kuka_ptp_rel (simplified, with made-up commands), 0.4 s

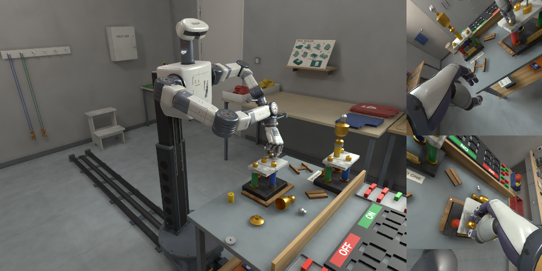R joints 71 5 -88 84 51 -104 107, 519 29 172, -25 0 -97, 81 -55 -21, 18, tips 15 29 124, 24 62 125, 6 62 125, -10 43 56, -22 42 51. L joints 63 89 -88 136 41 -45 51, 401 300 202, 0 0 -100, -97 26 0, 35, tips 15 -22 124, 24 -72 125, 6 -72 126, -10 -40 66, -21 -39 60. Torso joints 808. Base. Camera 870 -1145 775, -50 78 -38, 85 53 -3

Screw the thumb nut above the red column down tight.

R: PTP_REL {A1 -0.11, A2 -0.12, A3 0.21, A4 -0.39, A5 0.17, A6 -0.17, A7 0.73}
R: GRIP(31.7)
R: SET_thumb({thumb_x -0.7, thumb_y -14.0, thumb_z 1.2})
R: SET_index({index_x 1.0, index_y 12.3, index_z 1.1})
R: SET_middle({middle_x 0.1, middle_y 11.8, middle_z 1.3})
R: SET_ring({ring_x 0.2, ring_y -1.3, ring_z 2.2})
L: PTP_REL {A1 -0.01, A2 0.04, A3 -0.02, A4 -0.05, A5 0.03, A6 0.10, A7 -0.05}
L: GRIP(35.1)
